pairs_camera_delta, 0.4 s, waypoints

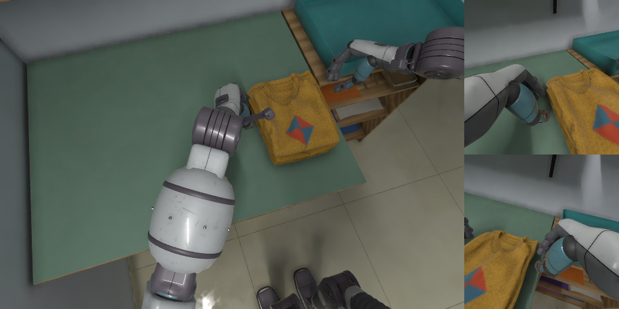R 291 -206 760, -39 44 81, -28 -89 35, 16, tips 22 40 153, 29 76 154, 6 76 154. L 37 -111 752, 38 20 90, 33 88 -33, 38, tips 22 -29 153, 30 -87 155, 6 -88 154. Base. Camera 721, 2 -38 -93

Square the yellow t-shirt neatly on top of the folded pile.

R: position x=-25 y=-6 z=-7 rotation rx=+2.5 ry=+1.1 rz=-3.5 grip=-12 thumb thumb_x=+1 thumb_y=+10 thumb_z=-3 index index_x=+0 index_y=-7 index_z=-2 middle middle_x=+0 middle_y=-3 middle_z=-2 | L: position x=-5 y=-3 z=+7 rotation rx=+2.2 ry=+1.9 rz=+6.0 grip=+1 thumb thumb_x=+0 thumb_y=+0 thumb_z=+0 index index_x=+0 index_y=-1 index_z=+1 middle middle_x=+0 middle_y=-1 middle_z=+0 | base forward=-1 left=-1 turn_left=+0.0
